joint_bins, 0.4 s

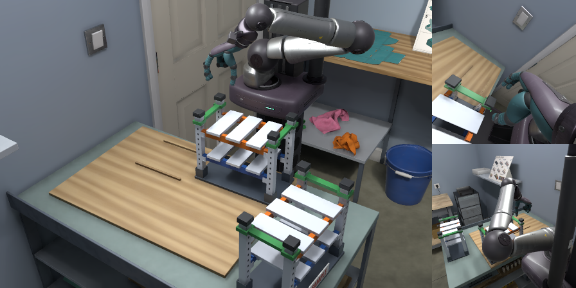R joints -93 69 -125 118 -152 -80 -131, 343 11 314, 7 1 -100, 4 -100 0, 71, tips 15 4 124, 24 90 126, 7 90 125, -10 41 65, -22 40 58. Torso joints 734. Base. Camera 1461 785 969, -68 -49 -55, -57 82 -2

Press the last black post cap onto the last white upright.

134 129 110 117 125 112 113 194 128 128 128 128 128 128 128 128 128 128 128 128 128 127 129 128 128 128 128
